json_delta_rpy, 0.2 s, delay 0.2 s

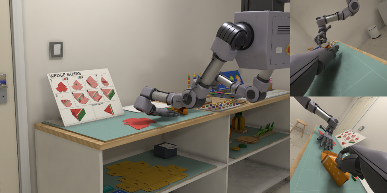R 546 -108 858, 14 33 -93, 37 86 36, 0, tips 33 78 95, 26 110 121, 5 40 64, -11 37 59, -27 36 54. L 512 126 774, -1 -37 -93, 2 93 -37, 29, tips 56 -104 74, 30 -143 97, 5 -153 102, -20 -144 98, -44 -121 87. Base. Camera -944 1649 1297, 72 -67 -17, -68 -73 0

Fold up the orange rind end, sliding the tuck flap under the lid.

{"right": {"position": {"x": -7.7, "y": -1.7, "z": -0.1}, "rotation": {"roll": 0.2, "pitch": -0.2, "yaw": -1.4}}, "left": {"position": {"x": 8.8, "y": -9.6, "z": 13.3}, "rotation": {"roll": 1.7, "pitch": 0.0, "yaw": -1.9}}}
